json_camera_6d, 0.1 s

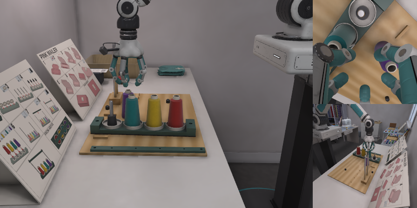R -97 -85 1056, -1 94 34, 29 -32 90, 55, tips 0 -35 147, 34 -11 146, 21 29 147, -21 29 146, -34 -11 146. Base. Camera 471, 1 -94 -35
{"arm": {"position": [-0.097, -0.085, 1.056], "rotation": [-0.956, -0.109, 0.273, 0.294, -0.324, 0.899], "gripper": 0.055, "thumb": [0.000, -0.035, 0.147], "index": [0.034, -0.011, 0.146], "middle": [0.021, 0.029, 0.147], "ring": [-0.021, 0.029, 0.146], "little": [-0.034, -0.011, 0.146]}, "base": [0.000, 0.000, 0.000]}

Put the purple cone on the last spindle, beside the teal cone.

{"arm": {"position": [-0.106, -0.086, 1.103], "rotation": [-0.956, -0.109, 0.273, 0.294, -0.327, 0.898], "gripper": 0.056, "thumb": [0.000, -0.036, 0.147], "index": [0.034, -0.011, 0.146], "middle": [0.021, 0.030, 0.147], "ring": [-0.021, 0.029, 0.147], "little": [-0.034, -0.011, 0.146]}, "base": [0.000, 0.000, 0.000]}
